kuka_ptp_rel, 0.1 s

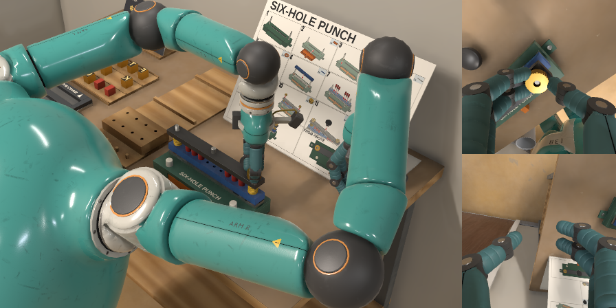R joints 150 112 -91 111 -66 112 109, 381 -413 213, 0 0 -100, -25 97 0, 40, tips 0 -29 146, 12 28 146, -12 28 146. L joints 134 12 -67 79 -80 99 -37, 374 -185 116, 0 0 -100, -71 -71 0, 18, tips 0 18 145, 12 -17 146, -12 -17 146. Torso joints 348. Base. Camera -308 -796 909, 55 54 -64, 71 -71 1

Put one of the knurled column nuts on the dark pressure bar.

R: GRIP(40.3)
L: PTP_REL {A1 -0.47, A2 -0.11, A3 0.51, A4 0.07, A5 -0.55, A6 0.52, A7 -11.77}
L: GRIP(2.8)
